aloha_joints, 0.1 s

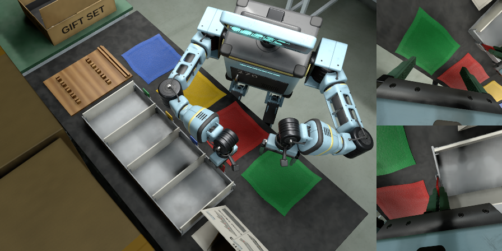R joints 110 14 -83 83 85 -96 7, 525 -26 99, 0 0 -100, 89 -46 0, 4. L joints 108 35 -61 107 91 -115 70, 469 171 206, 0 0 -100, 0 -100 0, 110. Torso joints 423. Base. Camera 1140 69 1479, -46 -18 -87, -36 93 0
[1.876, 0.612, -1.068, 1.859, 1.588, -2.011, 1.226, 1.00, 1.919, 0.236, -1.445, 1.452, 1.478, -1.670, 0.116, 0.04, 0.423, 0.000, 0.000, 0.000]

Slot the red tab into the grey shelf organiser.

[1.874, 0.612, -1.070, 1.859, 1.586, -2.009, 1.225, 1.00, 1.907, 0.236, -1.445, 1.449, 1.469, -1.666, 0.113, 0.00, 0.424, 0.000, 0.000, 0.000]
